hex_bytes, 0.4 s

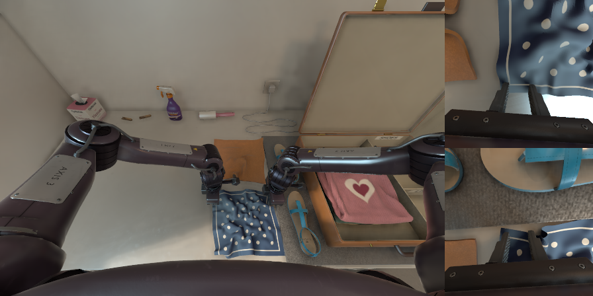R 203 709 273, 0 100 0, 1 0 -100, 31. L -36 709 278, 0 100 0, 1 0 -100, 33. Base. Head 0 52. Camera 724, 0 79 62, 100 0 0

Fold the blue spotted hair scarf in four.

7F8803833800800800B6B7FB802832800800800B27800800800800800
